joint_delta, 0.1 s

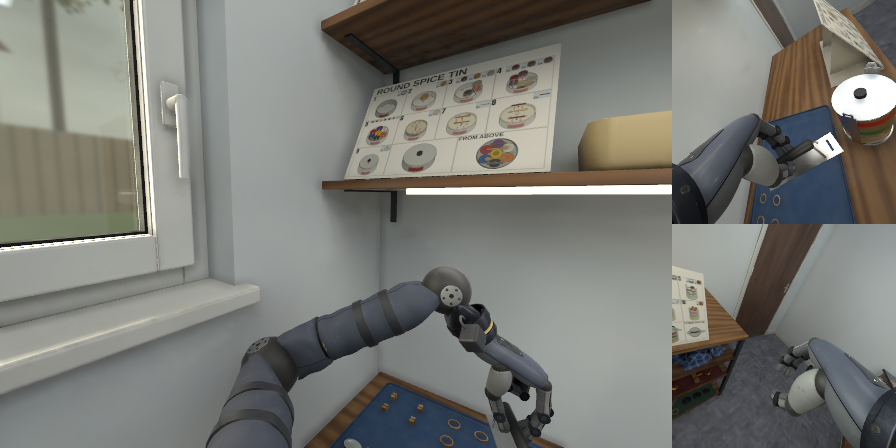R joints -42 49 113 129 86 -102 21, 208 -549 323, 35 -1 -94, 80 -52 30, 26, tips 15 26 124, 24 67 125, 6 67 125, -10 40 66, -21 39 59. L joints 80 75 -55 105 99 -79 -7, 498 340 264, -1 0 -100, -79 61 1, 11, tips 15 -32 124, 24 -58 125, 6 -59 125, -10 -43 56, -22 -42 51. Torso joints 622. Head 66 6. Camera 88 85 607, 41 91 -10, 91 -41 0

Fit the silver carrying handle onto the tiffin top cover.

R500500499499500500500500t500500500i500499500m500500501r500500500l500500500 L537465504574440466680489t501490497i499506498m499505498r500500500l500500500 E500501
